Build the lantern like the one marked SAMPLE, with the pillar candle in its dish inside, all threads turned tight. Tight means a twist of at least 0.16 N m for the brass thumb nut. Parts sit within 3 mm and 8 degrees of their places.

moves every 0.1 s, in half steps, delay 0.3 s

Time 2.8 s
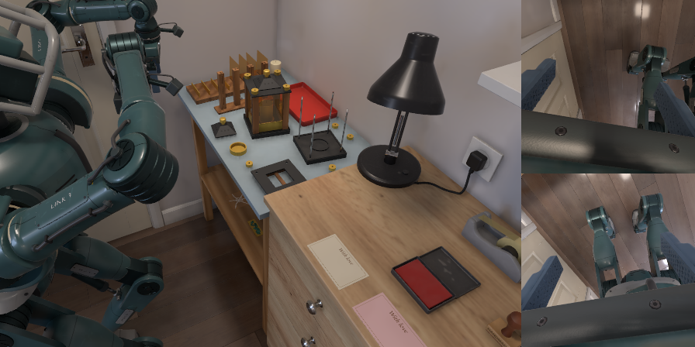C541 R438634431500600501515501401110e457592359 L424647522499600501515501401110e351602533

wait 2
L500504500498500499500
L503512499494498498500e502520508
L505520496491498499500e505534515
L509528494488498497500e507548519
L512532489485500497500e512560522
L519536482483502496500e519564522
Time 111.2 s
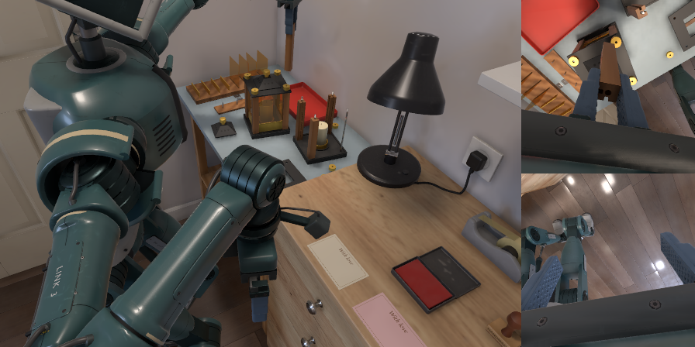C541 R498631336500600500511500401110e451600283 L529616535500600500467500406019e459587543

L585518424500460500500e575488439
L587518425498460499500
L583518428500460500500
L579520430500462500500
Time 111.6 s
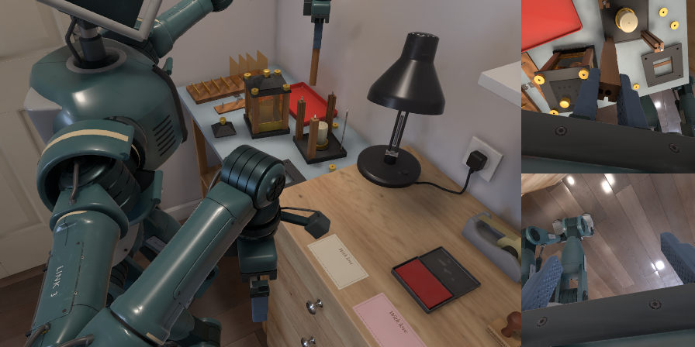C541 R498631336500600500511500401110e451600283 L547620519500600500496500400019e476585532

L567516441500468500500
L548512460500478500500
L526504479501488498500
L510502492
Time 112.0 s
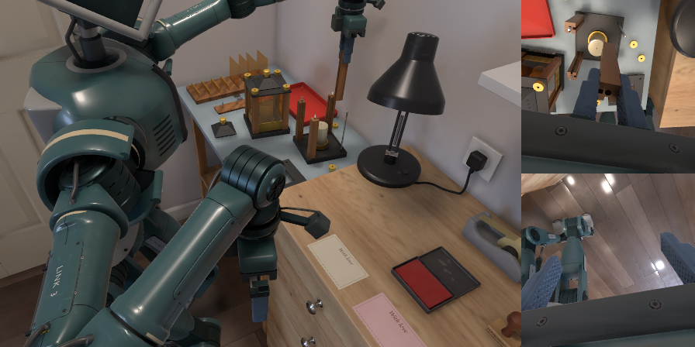C541 R498631336500600500511500401110e451600283 L564623505500600500523500403019e491585515

hold
hold
hold
hold
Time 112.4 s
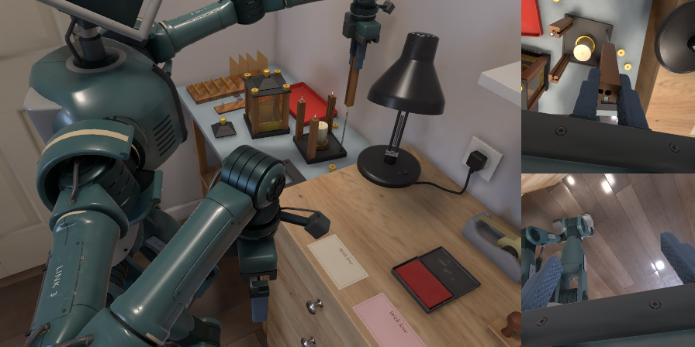C541 R498631336500600500511500401110e451600283 L567624503501600500528500404019e494585510

L498504503
L498510506
L498512506
L501512503
L500510500
L500510500
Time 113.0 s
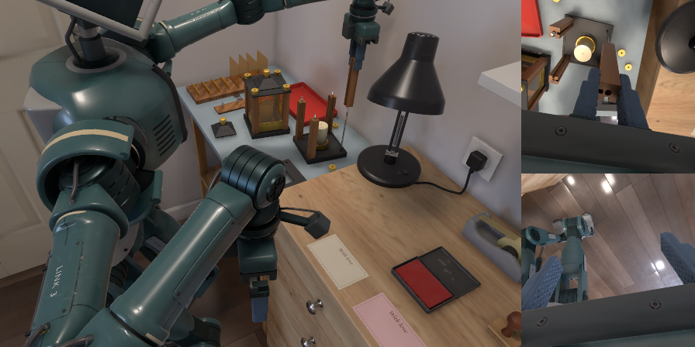C541 R498631336500600500511500401110e450600283 L567625503501600500528500404019e493586511

L500510500
L500500500
hold
hold
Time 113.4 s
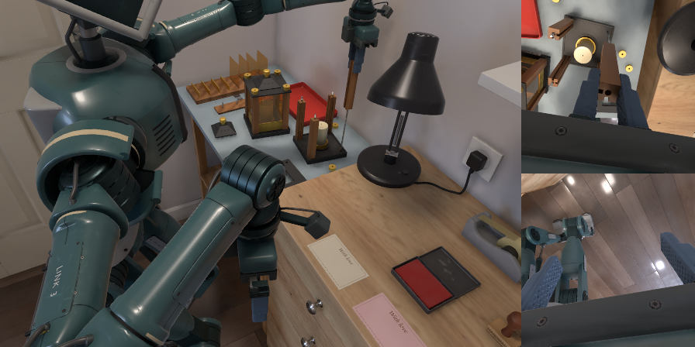C541 R498631336500600500511500401110e451600283 L567627503501600500528500404019e493587512

hold
hold
hold
L502500504
L503500507
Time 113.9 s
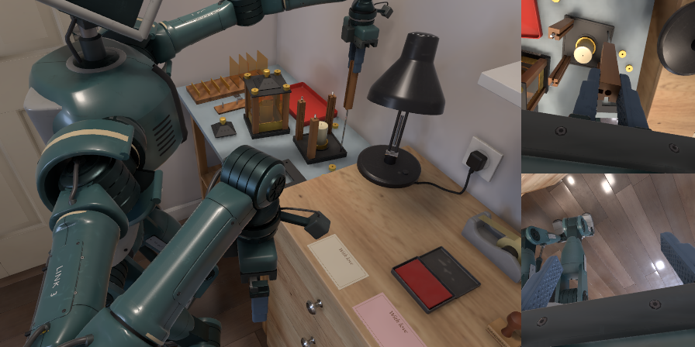C541 R498631336500600500511500401110e450600283 L567627503501600500528500404019e493587512

L501502503
L498502496
L495502492
L495502492
L498504496
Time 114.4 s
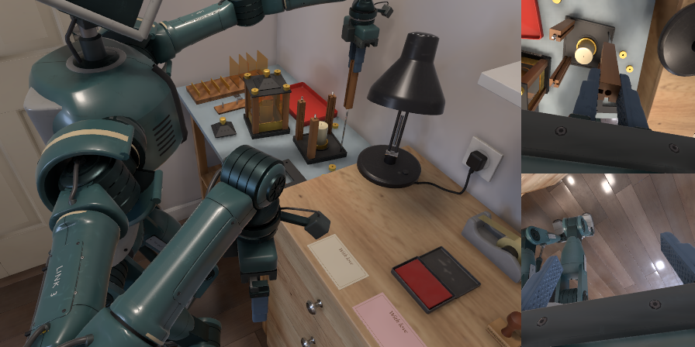C541 R498631336500600500511500401110e451600283 L567627504501600500528500404019e493587512

L502504504
hold
hold
hold
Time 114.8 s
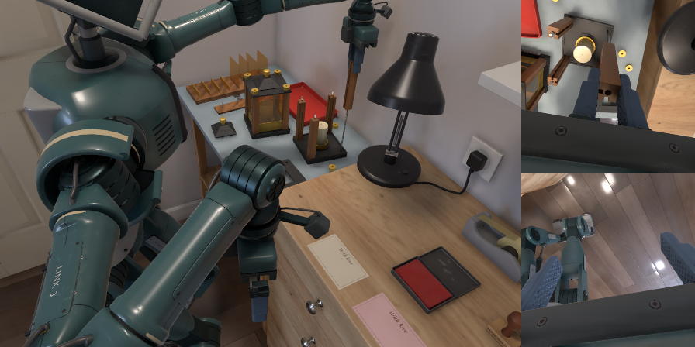C541 R498631336500600500511500401110e451600283 L567627503501600500528500404019e493587512

L498502503
L497500505
L498500503
L503502499
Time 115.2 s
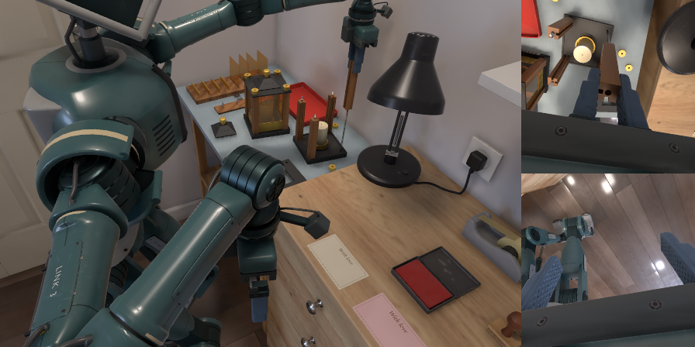C541 R498631336500600500511500401110e450600283 L567627503501600500528500404019e493587512

L508502495
L510502495
L504504498
L496504502
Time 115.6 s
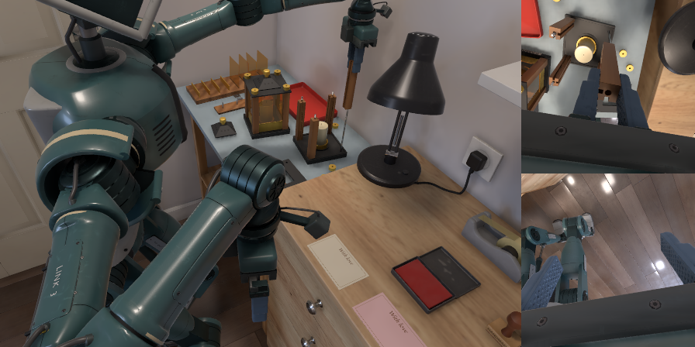C541 R498631336500600500511500401110e451600283 L567627504501600500528500404019e493587512

L495504504
hold
hold
L495502497
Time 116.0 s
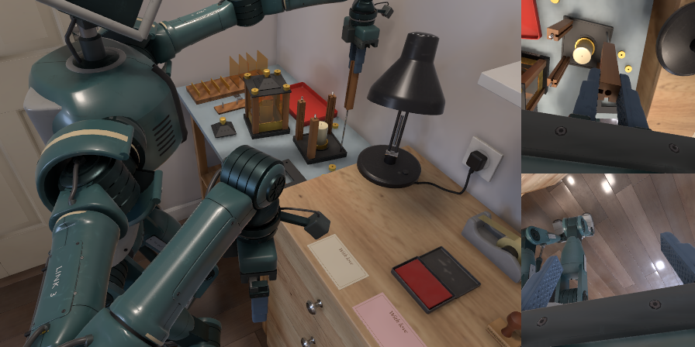C541 R498631336500600500511500401110e450600283 L567627503502600500528499404019e493587512

L492502495
L496504499
L503506507
L507506512
